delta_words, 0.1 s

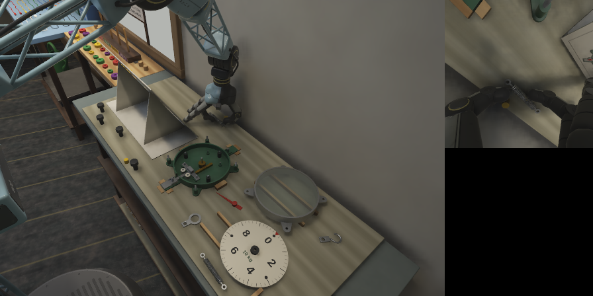R -4 701 890, -5 100 1, -99 -5 14, 32, tips 0 -29 158, 30 125 157, 0 27 160, -30 123 159. Camera 722, 1 69 72, 100 -1 0

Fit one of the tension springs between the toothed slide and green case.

R right 0 close 8t500506500i500500500m500495500r500503498
